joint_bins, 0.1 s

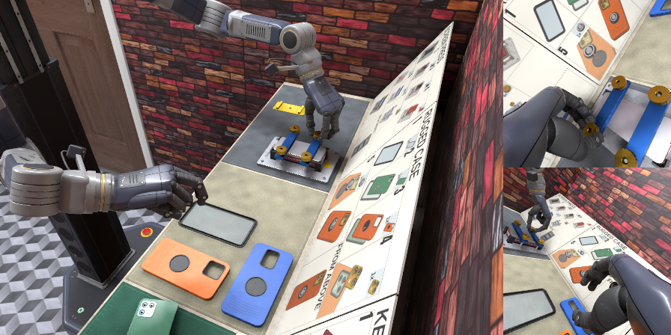R joints 55 -6 -33 116 57 -77 -61, 437 -139 142, 39 35 -85, 63 56 53, 37, tips 15 20 125, 24 73 125, 6 73 125, -10 40 66, -21 39 59. L joints 60 54 -79 80 63 -56 -18, 561 264 66, 0 0 -100, -87 50 0, 15, tips 24 -31 124, 23 -62 126, 5 -61 124, -10 -41 57, -22 -41 52. Torso joints 609. Base. Camera 755 -507 635, -34 67 -66, 90 42 -3

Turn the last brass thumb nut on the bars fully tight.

128 128 128 128 128 128 128 99 128 128 128 128 128 128 128 128 128 128 128 128 128 128 128 128 128 128 128 128 128 128 47 128 129 128 128 126 128 128 127 128 128 128 128 128 128 128 128 128 128 128
